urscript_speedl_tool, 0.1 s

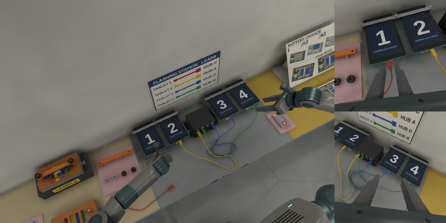R 350 1069 685, -47 77 42, 66 0 75, 58. L -196 1266 525, -17 83 53, 95 0 31, 24. Base. Camera 2179, -10 84 53, 99 11 0

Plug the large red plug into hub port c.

speedl(in_tool([0.000, 0.000, 0.000, 0.00, 0.00, 0.00]), a=5) # right
rq_move(139) # right
speedl(in_tool([-0.071, -0.010, -0.067, -0.38, -0.01, 0.58]), a=5) # left
rq_move(206) # left
set_base([0.000, 0.000, 0.00])
